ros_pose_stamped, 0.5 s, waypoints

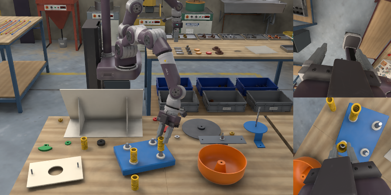R 227 -672 137, -30 -31 -90, -72 70 0, 30. L 400 301 333, 0 0 -100, 0 -100 0, 94. Base. Camera 96 -1803 914, 5 89 -45, 100 -4 2
right_pose: {position: {x: 0.2275, y: -0.6724, z: 0.1370}, orientation: {x: 0.380, y: -0.898, z: 0.085, w: 0.204}}
right_gripper: {position: 0.0303}
left_pose: {position: {x: 0.3998, y: 0.3007, z: 0.3328}, orientation: {x: -1.000, y: 0.000, z: 0.001, w: 0.001}}
left_gripper: {position: 0.0940}
base: {forward: 0.0000, left: 0.0000, turn_left: 0.000}

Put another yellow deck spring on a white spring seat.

right_pose: {position: {x: 0.2269, y: -0.6732, z: 0.1032}, orientation: {x: 0.380, y: -0.898, z: 0.086, w: 0.204}}
right_gripper: {position: 0.0201}
left_pose: {position: {x: 0.3999, y: 0.3004, z: 0.3328}, orientation: {x: -1.000, y: 0.000, z: 0.001, w: 0.001}}
